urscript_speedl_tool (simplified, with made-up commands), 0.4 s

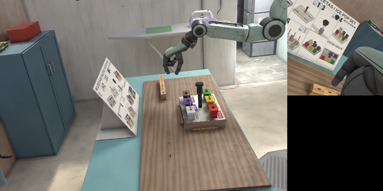R 87 545 1370, -9 100 2, -95 -9 30, 12, tips 19 34 148, 21 78 150, 8 52 89, -13 48 80. Base. Camera 724, -5 44 90, 99 12 0

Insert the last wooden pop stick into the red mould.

speedl(in_tool([-0.151, 0.140, 0.058, 0.00, 0.02, -0.21]), a=5)
rq_move(228)
set_thumb([0.000, 0.000, 0.000])
set_index([0.000, 0.000, 0.000])
set_middle([0.000, 0.000, 0.000])
set_ring([0.000, 0.000, 0.000])
set_base([0.000, 0.000, 0.000])
